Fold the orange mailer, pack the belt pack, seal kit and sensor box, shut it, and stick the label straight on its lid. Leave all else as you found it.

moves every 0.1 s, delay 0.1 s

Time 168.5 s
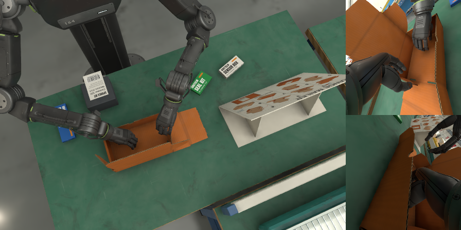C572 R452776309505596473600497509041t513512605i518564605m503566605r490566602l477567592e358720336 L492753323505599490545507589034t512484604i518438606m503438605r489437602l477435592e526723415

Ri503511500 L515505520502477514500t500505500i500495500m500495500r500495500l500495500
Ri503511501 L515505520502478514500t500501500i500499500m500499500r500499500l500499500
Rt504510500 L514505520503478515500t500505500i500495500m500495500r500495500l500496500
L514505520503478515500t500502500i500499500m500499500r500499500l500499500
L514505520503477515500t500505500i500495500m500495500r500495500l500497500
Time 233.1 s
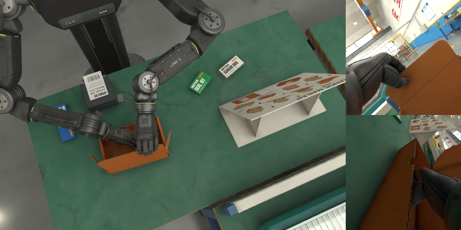C572 R453776309506596473600497509040t512513604i518565605m503565605r490566602l477567592e358720336 L476709290498581442494558581010t513472604i518450605m503450605r490450602l476449592e528694389

L499504506493500500500t499496500i500505500m500505500r500505500l501506500
Rt506498501 L498505506493500499500t499501500i500501500m500505500r500505500
L498505507493500499500t500498499i500503499m500500499r500505500l500503499
L498505506493500499500t500493498i499506498m500500499
Ri502505501 L499506506492500500500t501489497i499509497m500500499
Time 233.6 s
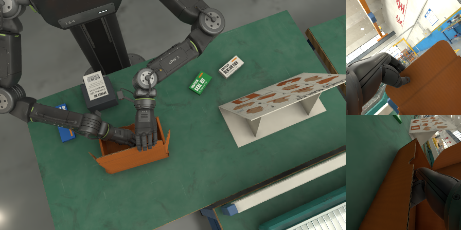C572 R453776309506596473600497509040t512513604i518565605m503565605r490566602l477567592e358720336 L475709293499576435494565576004t513470604i518451606m503456605r490458602l477456592e529698391

L499507507491500500500t501489496m500502499l501500500
L498509508490500499500i500509497l501501500
Rt507498502 L498511508489500499500
L498513508488500499500i499510497
L498515508487500499500t500491497i499509497
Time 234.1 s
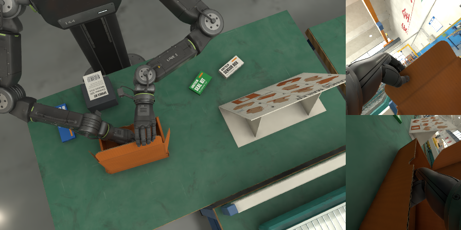C572 R453776309505596473600497509039t512514605i517566605m503565605r490566602l477567592e358720336 L474710297499567425495574567001t513467603i518452606m503456604r490459603l477456592e529704396

Rt507497501 L498517507487500499500
L498520507487500499500t500493498r500503499
Rt507496500i503504500 L499524506487500500500e492526516
L499527504487499500500
L499529503488500499500t500497499i499508497r501503498
